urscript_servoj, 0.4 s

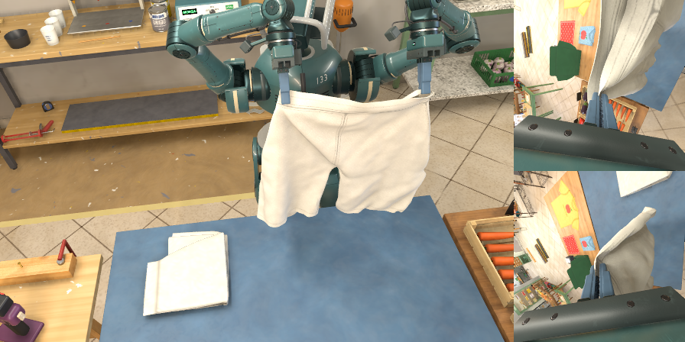R joints 152 24 -99 85 -65 94 -29, 422 -82 659, 57 1 -82, -82 0 -57, 4. L joints 148 48 -93 92 -74 103 -45, 424 254 656, 57 -1 -82, -82 0 -57, 3. Torso joints 478. Base. Camera 1270 -158 1289, -70 -1 -72, 6 100 -6
servoj([2.6583, 0.4117, -1.7264, 1.4909, -1.1385, 1.6420, -0.5104]) # right
rq_move(246) # right
servoj([2.5806, 0.8403, -1.6264, 1.6000, -1.2856, 1.8039, -0.7860]) # left
rq_move(248) # left
set_torso([0.478])
set_base([0.000, 0.000, 0.0000])

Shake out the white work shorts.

servoj([2.6812, 0.4776, -1.7407, 1.7014, -1.1291, 1.5777, -0.3847]) # right
rq_move(242) # right
servoj([2.5901, 0.9472, -1.6337, 1.8153, -1.2734, 1.7730, -0.6852]) # left
rq_move(245) # left
set_base([0.000, 0.000, 0.0001])
